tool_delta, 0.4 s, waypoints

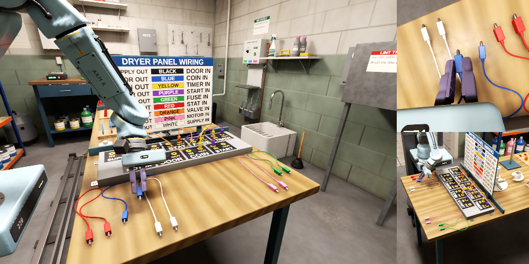R -149 290 380, 19 78 -59, -95 0 -31, 11. Base. Camera 358, 0 35 94, 100 -1 0

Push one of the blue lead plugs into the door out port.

R473452418513460475489 B500500500
